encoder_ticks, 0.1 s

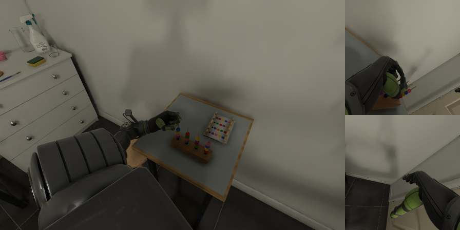R joints 92 60 -58 114 -105 97 -132, 465 -266 395, 0 0 -100, 100 0 0, 96, tips 15 -12 123, 21 106 124, 4 106 125, -13 107 122, -28 104 102. L joints -17 23 34 82 132 -68 -12, 370 387 136, 35 -92 15, -93 -37 -8, 0, tips 19 -38 105, 20 -52 108, 7 -43 70, -10 -40 62, -21 -39 56. Torso joints 445. Base. Head 51 46. Camera 71 63 636, 44 55 -72, 78 -62 0
3094,2732,1387,3347,854,3154,550,96,15,-12,123,21,106,124,4,106,125,-13,107,122,-28,104,102,1860,2313,2435,2983,3555,1271,1916,0,19,-38,105,20,-52,108,7,-43,70,-10,-40,62,-21,-39,56,445,0,0,2048,2633,2568

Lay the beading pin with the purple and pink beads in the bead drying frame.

3094,2732,1387,3346,854,3155,550,96,15,-12,123,21,106,124,4,106,125,-13,107,122,-28,104,102,1861,2312,2435,2981,3555,1270,1916,9,18,-27,107,18,-63,108,7,-43,72,-10,-40,63,-21,-39,57,445,0,0,2048,2632,2567
